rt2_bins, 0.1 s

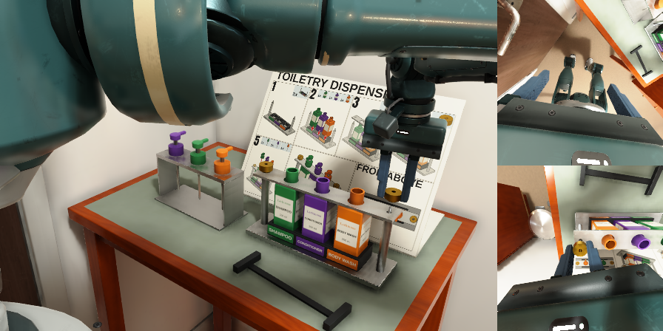R 358 -458 927, 1 0 -100, 30 95 1, 25. L 279 73 1137, 0 0 -100, 0 -100 0, 110. Base. Camera -291 -303 1257, 90 10 -42, 12 -99 1

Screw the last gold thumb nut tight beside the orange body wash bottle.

0 128 127 126 128 128 128 210 128 128 128 128 128 128 0 128 128 128
